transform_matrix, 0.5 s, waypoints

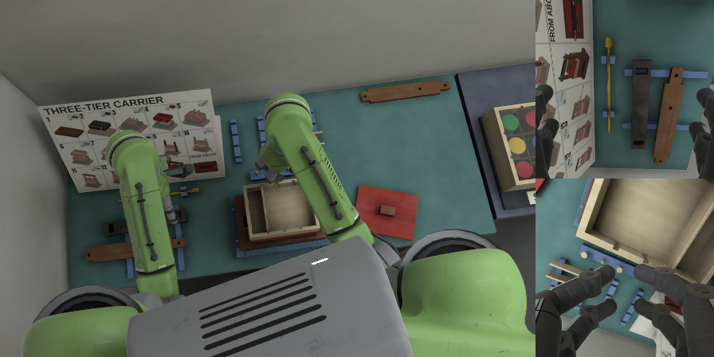R 392 -65 222, -1 2 -100, -44 90 3, 16, tips 18 -16 147, 18 16 147, -18 16 147, -18 -16 146. L 391 210 173, 0 0 -100, -100 0 0, 126, tips 18 74 147, 18 -74 147, -18 -74 147, -18 74 147. Base. Camera 94 4 1235, 26 -3 -96, -15 -99 -1
right matrix: -0.897 -0.442 -0.014 0.392 -0.442 0.897 0.023 -0.065 0.002 0.027 -1.000 0.222; gripper: 0.016; thumb: 0.018 -0.016 0.147; index: 0.018 0.016 0.147; middle: -0.018 0.016 0.147; ring: -0.018 -0.016 0.146
left matrix: 0.003 -1.000 0.001 0.391 -1.000 -0.003 0.001 0.210 -0.001 -0.001 -1.000 0.173; gripper: 0.126; thumb: 0.018 0.074 0.147; index: 0.018 -0.074 0.147; middle: -0.018 -0.074 0.147; ring: -0.018 0.074 0.147
base: 0.000 0.000 0.000

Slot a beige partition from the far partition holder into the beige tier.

right matrix: -0.546 -0.838 -0.003 0.465 -0.838 0.546 0.012 -0.108 -0.008 0.009 -1.000 0.169; thumb: 0.018 -0.016 0.146; middle: -0.018 0.016 0.146
left matrix: 0.003 -1.000 0.000 0.392 -1.000 -0.003 0.002 0.210 -0.002 0.000 -1.000 0.173
